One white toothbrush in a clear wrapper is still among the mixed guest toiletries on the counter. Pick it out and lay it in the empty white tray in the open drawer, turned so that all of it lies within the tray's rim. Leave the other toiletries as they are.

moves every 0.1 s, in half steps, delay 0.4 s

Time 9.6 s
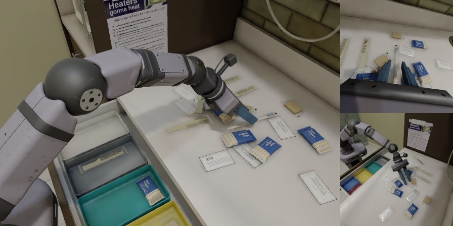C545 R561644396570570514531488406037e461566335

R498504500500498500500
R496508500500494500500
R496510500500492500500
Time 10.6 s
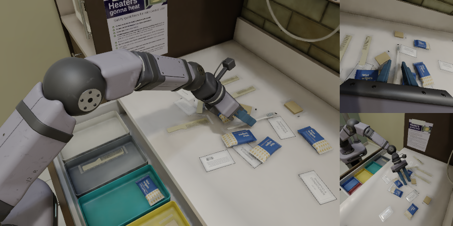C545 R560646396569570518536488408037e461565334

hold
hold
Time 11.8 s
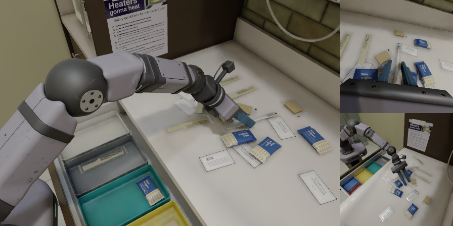C545 R560648396569570518537488408034e462565334

hold
R500502498500500500497
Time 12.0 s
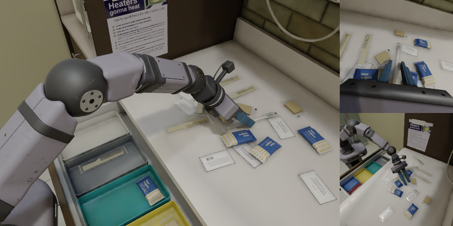C545 R560648396569570518537488408031e462565334

hold
hold
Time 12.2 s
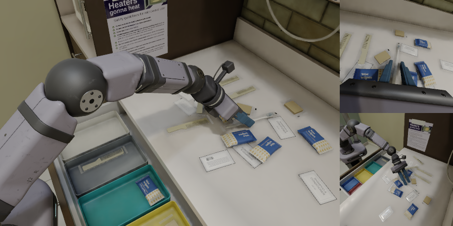C545 R560648396569570518537488408027e462565334

hold
R500490500
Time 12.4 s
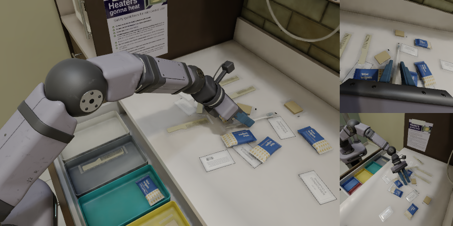C545 R560648396569570518537488408027e462565334

R500474500
R496454502
R490444503
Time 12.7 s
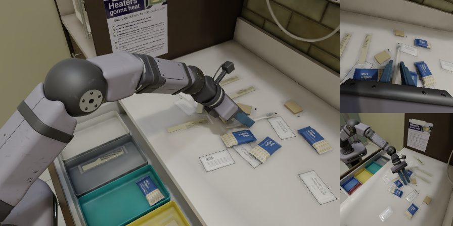C545 R560648395569570518537488408027e462565334

R481442504
R475446503
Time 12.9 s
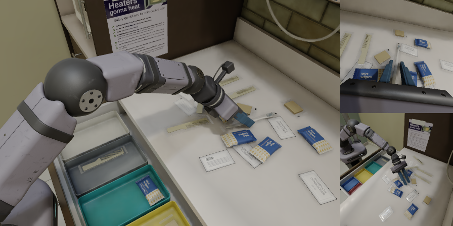C545 R560648395569570518537488408027e462565334

R476460501
R482476502
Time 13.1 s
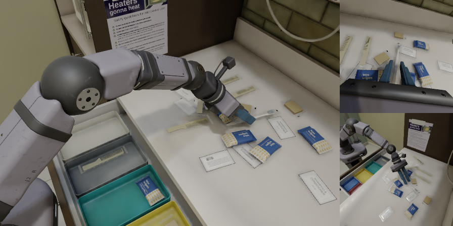C545 R559643395569570518537488408027e460563333

R492490501
hold
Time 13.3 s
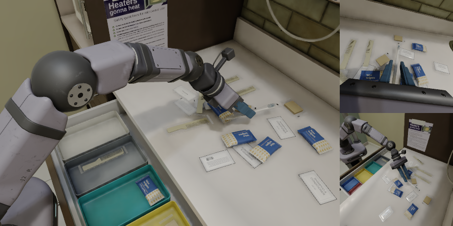C545 R558637396569570518537488408027e458560332

hold
R482500498
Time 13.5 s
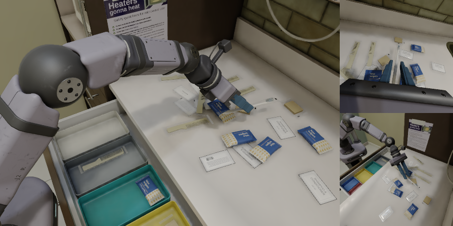C545 R555632396569570518537488408027e456557331

R460500498
R436496497
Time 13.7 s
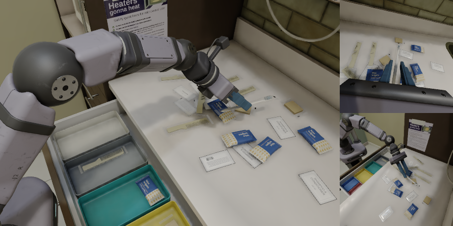C545 R554631396569570518537488408027e455556331

R420494495
R406496494
